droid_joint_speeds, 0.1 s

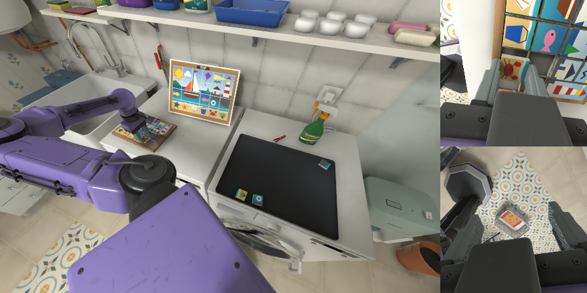R joints 151 -6 -92 82 77 -130 -37, 257 -561 464, 0 0 -100, 0 -100 0, 94. L joints 70 137 85 105 -57 -81 102, 128 667 48, 0 0 -100, 92 40 0, 37. Torso joints 750. Base. Head 50 52. Camera 97 58 608, 39 47 -79, 77 -64 0

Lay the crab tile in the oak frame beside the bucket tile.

[0.00, 0.00, 0.00, 0.01, 0.00, 0.00, -0.01, 0.00, 0.00, 0.00, 0.00, 0.00, 0.00, 0.00, -0.01, 1.00, 0.000, 0.000, 0.000, 0.00, 0.00, 0.00]
